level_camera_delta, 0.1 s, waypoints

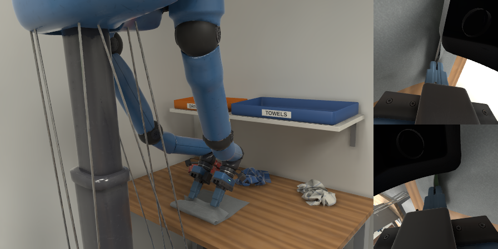R 81 585 1225, -43 79 -43, 56 61 57, 2. L -6 587 1314, -43 79 -44, -55 -61 -56, 2. Camera 623, -1 20 98, 100 5 0

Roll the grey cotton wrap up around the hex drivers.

R500500500501500499512 L499500500500500499512
